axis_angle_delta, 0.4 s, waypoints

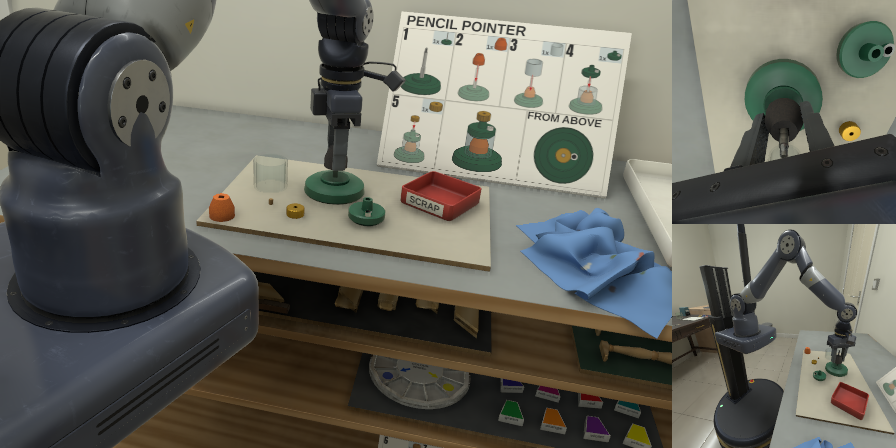R 573 92 72, -1 0 -100, -71 -71 0, 37. Base. Camera -215 -417 451, 74 47 -47, 56 -83 5

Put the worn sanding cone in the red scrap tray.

position: 0.4 -0.6 8.1; rotation: -0.01 0.97 0.22 0.1; gripper: 0.1
base: 0.0 0.0 0.0
